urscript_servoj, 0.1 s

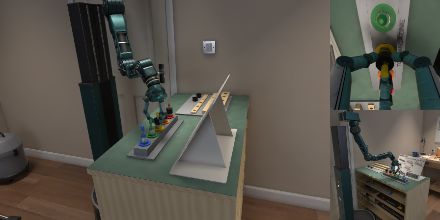R joints 39 17 87 7 -65 168, 450 -287 951, 0 0 -100, -88 48 0, 30, tips 0 -23 151, 20 11 152, -20 12 152. Torso joints 831. Base. Camera 905 -1141 1332, -41 85 -33, 91 42 -7
servoj([0.6861, 0.3054, 1.5165, 0.1290, -1.1337, 2.9408])
rq_move(204)
set_thumb([0.000, -0.023, 0.151])
set_index([0.020, 0.011, 0.152])
set_middle([-0.020, 0.012, 0.152])
set_torso([0.831])
set_base([0.000, 0.000, 0.0000])

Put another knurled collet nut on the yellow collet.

servoj([0.7181, 0.3216, 1.5032, 0.2827, -1.1905, 2.7029])
rq_move(201)
set_thumb([0.000, -0.024, 0.151])
set_index([0.021, 0.012, 0.152])
set_middle([-0.021, 0.013, 0.152])
set_base([0.000, 0.000, -0.0003])
